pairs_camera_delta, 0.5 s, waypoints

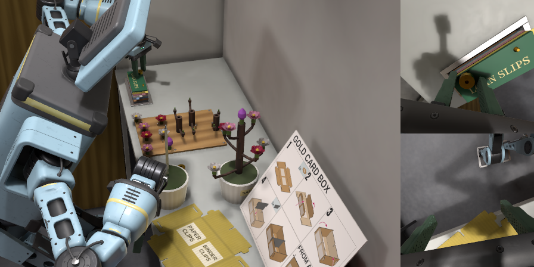R -166 261 1495, -20 79 58, -6 -60 80, 110. L -238 -247 2195, 0 80 60, -55 50 -67, 36. Base. Camera 1183, 0 -80 -60

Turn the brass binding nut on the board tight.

R: position x=+0 y=+0 z=+0 | L: position x=+0 y=+0 z=+0 rotation rx=+0.0 ry=+5.1 rz=+3.8 grip=-20 | base forward=+0 left=+0 turn_left=+0.0
